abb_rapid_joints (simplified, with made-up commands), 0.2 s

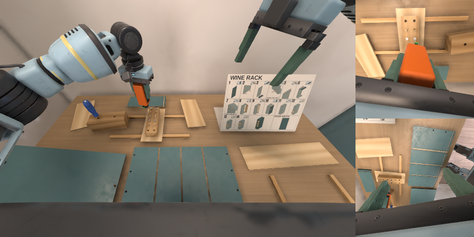R joints 127 39 -64 95 112 -115 -44, 462 -189 423, -6 17 -98, -94 -35 0, 108. L joints 115 25 -80 76 87 -100 37, 591 152 239, 0 0 -100, 24 97 0, 42. Torso joints 419. Base. Head 0 50. Camera 185 0 562, 64 0 -77, 0 -100 0
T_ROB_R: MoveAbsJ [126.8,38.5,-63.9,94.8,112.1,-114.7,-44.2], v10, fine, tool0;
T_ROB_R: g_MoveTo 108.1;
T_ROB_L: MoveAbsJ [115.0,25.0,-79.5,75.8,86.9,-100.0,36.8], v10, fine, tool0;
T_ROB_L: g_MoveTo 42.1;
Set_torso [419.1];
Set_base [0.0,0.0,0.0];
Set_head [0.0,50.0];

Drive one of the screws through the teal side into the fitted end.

T_ROB_R: MoveAbsJ [126.8,38.6,-63.9,94.8,112.1,-114.7,-44.2], v10, fine, tool0;
T_ROB_L: MoveAbsJ [114.2,25.4,-79.6,76.7,86.5,-99.5,37.2], v40, fine, tool0;
T_ROB_L: g_MoveTo 32.6;
Set_base [-0.2,0.1,0.0];
